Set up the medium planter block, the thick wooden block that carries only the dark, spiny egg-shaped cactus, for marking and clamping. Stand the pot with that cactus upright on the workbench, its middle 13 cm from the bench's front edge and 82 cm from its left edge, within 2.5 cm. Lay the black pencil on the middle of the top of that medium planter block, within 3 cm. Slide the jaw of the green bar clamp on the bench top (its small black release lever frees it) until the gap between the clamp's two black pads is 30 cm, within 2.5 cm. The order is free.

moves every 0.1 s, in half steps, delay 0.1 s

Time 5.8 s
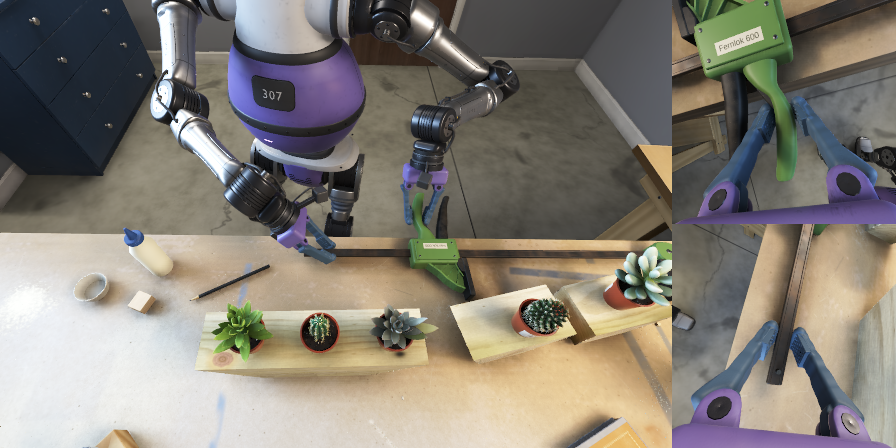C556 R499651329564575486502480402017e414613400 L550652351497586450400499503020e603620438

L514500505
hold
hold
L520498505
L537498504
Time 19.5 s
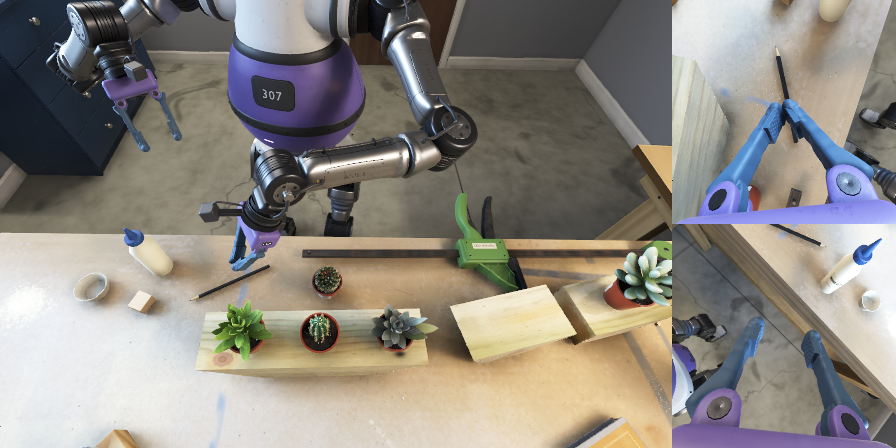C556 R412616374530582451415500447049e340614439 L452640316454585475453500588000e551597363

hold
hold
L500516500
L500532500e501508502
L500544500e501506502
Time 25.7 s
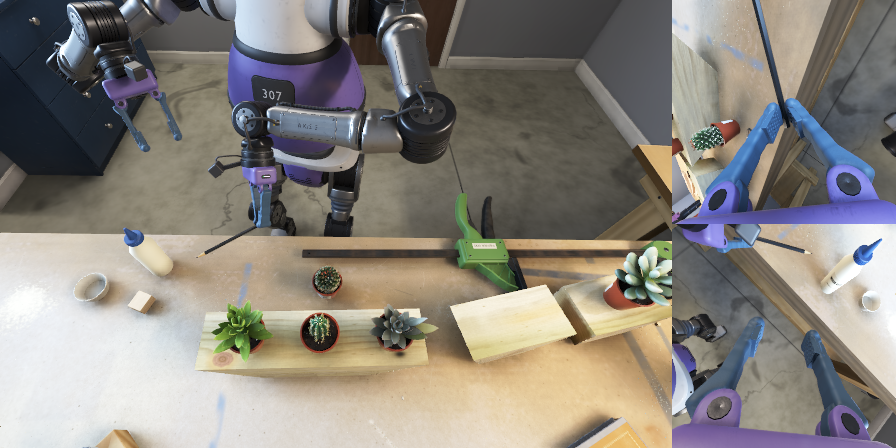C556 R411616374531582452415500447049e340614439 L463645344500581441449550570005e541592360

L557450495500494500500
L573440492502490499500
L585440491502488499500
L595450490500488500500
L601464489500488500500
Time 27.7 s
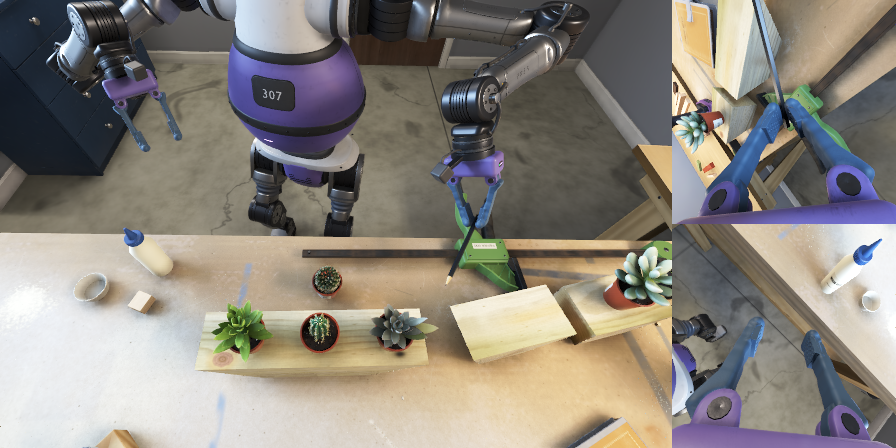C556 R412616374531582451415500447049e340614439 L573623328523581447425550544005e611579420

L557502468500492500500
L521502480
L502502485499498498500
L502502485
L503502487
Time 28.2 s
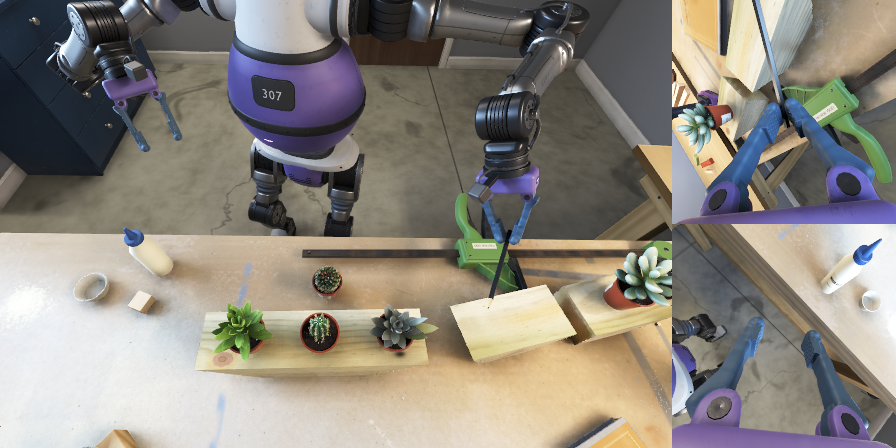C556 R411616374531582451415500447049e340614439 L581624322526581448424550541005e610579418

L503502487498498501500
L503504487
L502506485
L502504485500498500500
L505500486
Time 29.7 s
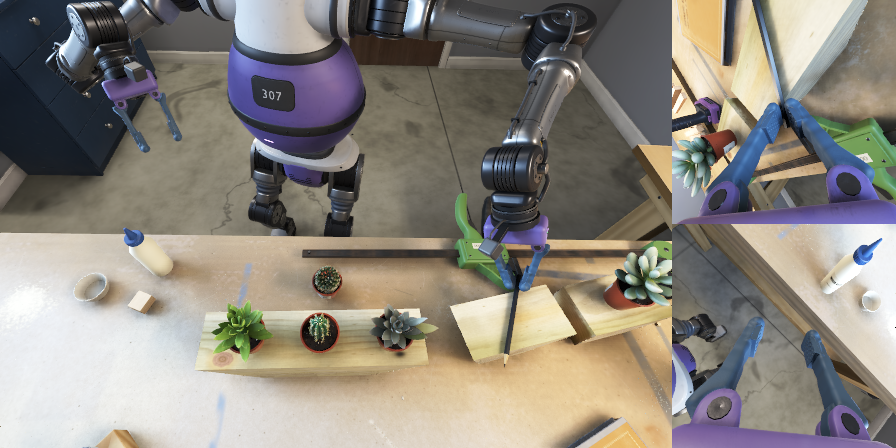C556 R412616374530582451415500447049e339614439 L583633305528581449421550536005e604575403

hold
L499500498500500500518
hold
hold
hold
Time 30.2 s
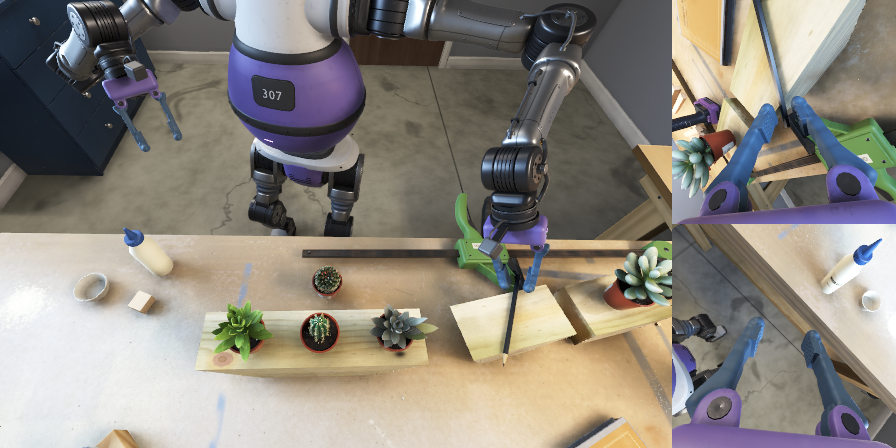C556 R412616374530582451415500447049e339614439 L583633304528581449421550536024e604575403

L501500502
L506498513
L510494522500500500508
L511490524
L510486520
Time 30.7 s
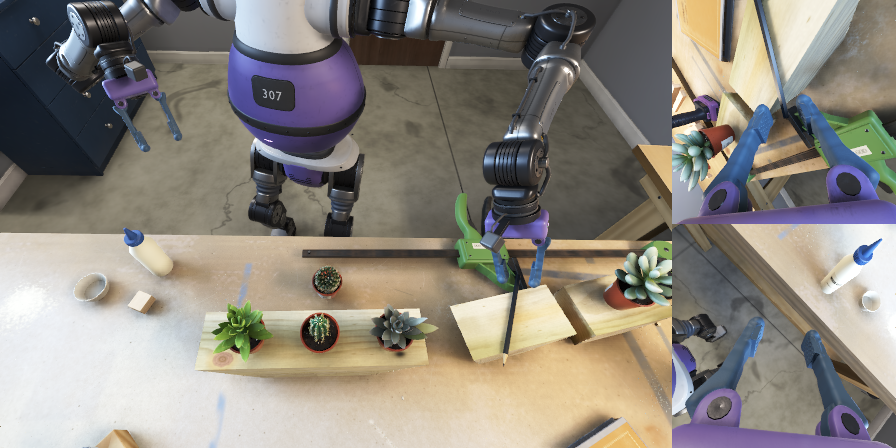C556 R412616374531582451415500447049e339614439 L585631309528581449421550536032e606576407

L507484517
L506484515
L508484514
Re498500501 L509484516500500500513e507496517
Re503506497 L506484513e503490512
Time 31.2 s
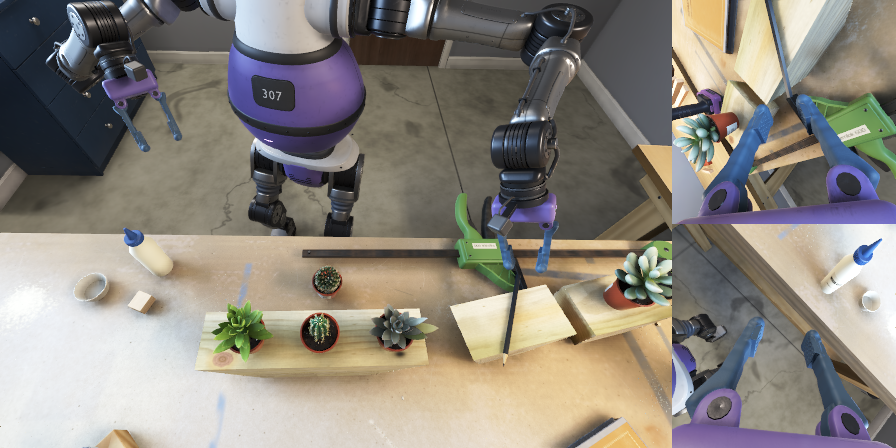C556 R412616374531582451415500447049e339614439 L587627312528581449421550536032e608577412

L503484510e500490508
L502490506
hold
L500502500
hold
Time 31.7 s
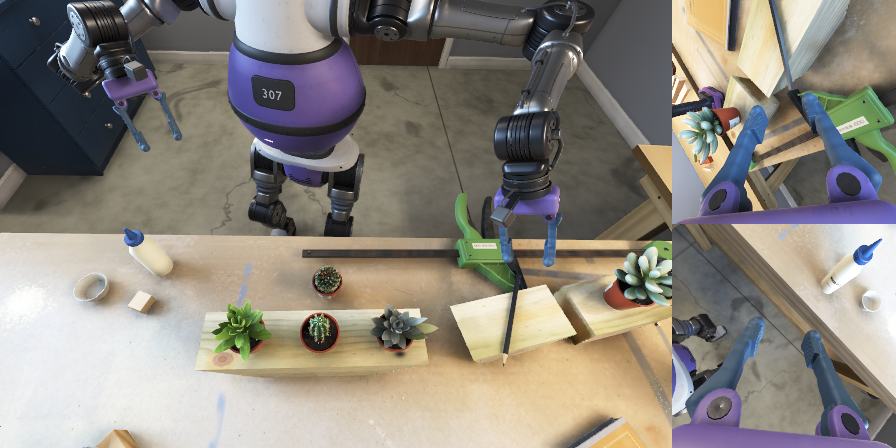C556 R412616374531582452415500447049e340614439 L587626314528581449421550536045e609576413

hold
L486486510
L469470521500500500510
L449454533
L439446542
L448452537e498496492
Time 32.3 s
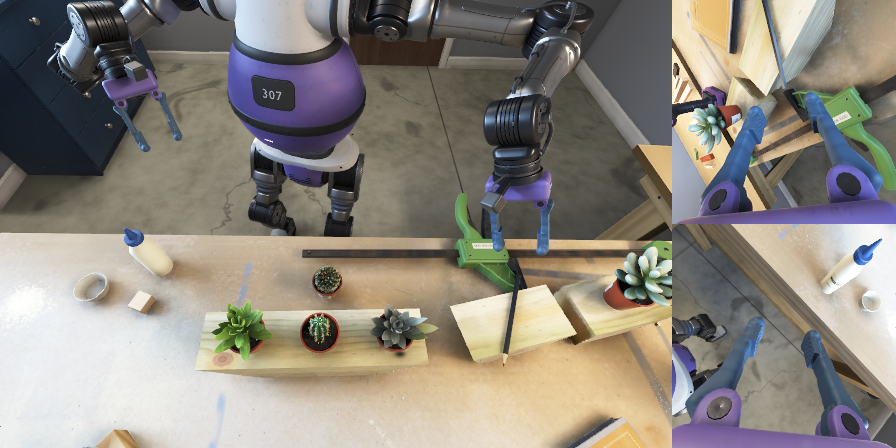C556 R412616374531582452415500447049e340614439 L579618319528581449421550536055e609576414

L461466525e497496490
L481484514e498496492
L495496504e499498496
Le499500498
hold
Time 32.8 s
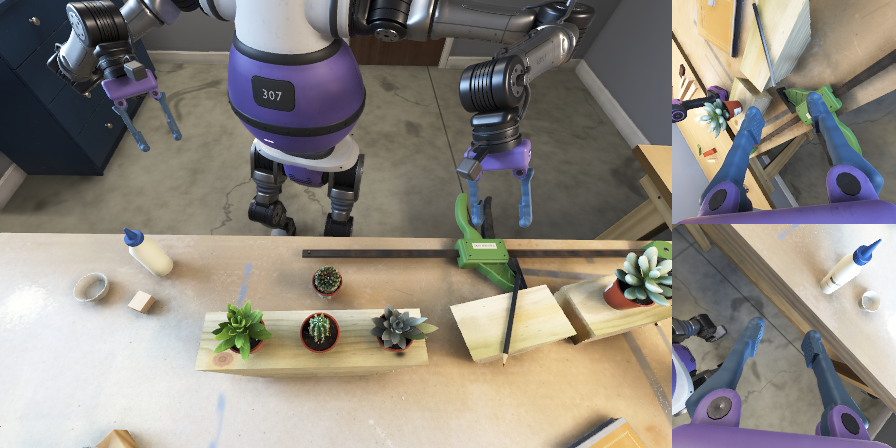C556 R412616374531582451415500447049e340615439 L572612324528581449421550536055e608576413

hold
hold
hold
hold
hold
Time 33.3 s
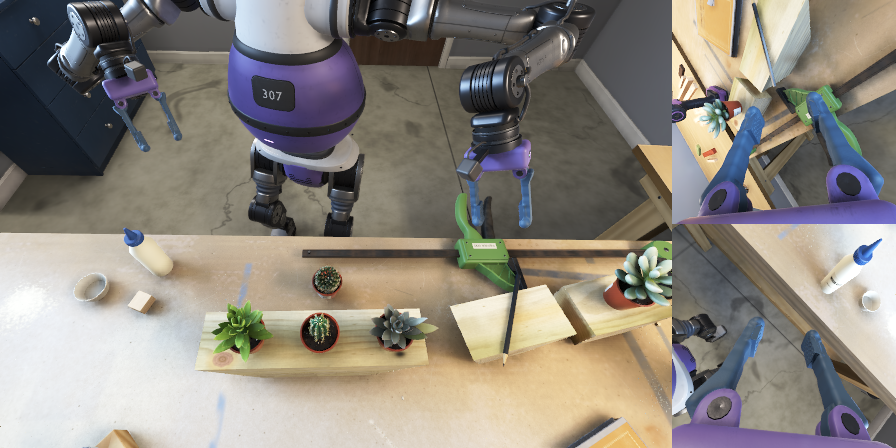C556 R412616374531582451415500447049e340615439 L572612324528581449421550536055e608576413

hold
hold
hold
hold
hold
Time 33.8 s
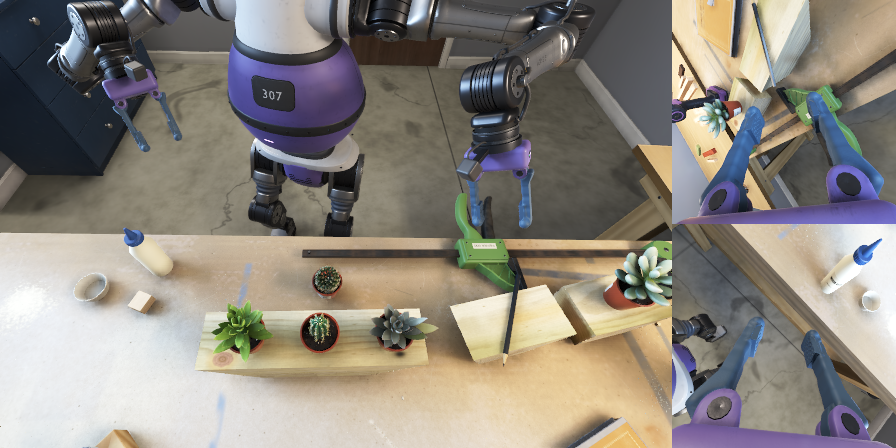C556 R412616374531582451415500447049e340615439 L572612324528581449421550536055e608576413

done
